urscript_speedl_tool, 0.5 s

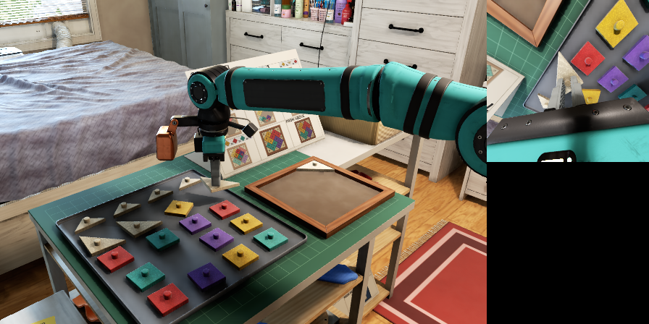R -69 487 874, 0 100 0, 2 0 -100, 13. Camera 1411, 0 45 89, 100 1 0

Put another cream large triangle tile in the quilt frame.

speedl(in_tool([0.144, -0.044, 0.000, 0.01, 0.01, 1.44]), a=5)
rq_move(233)
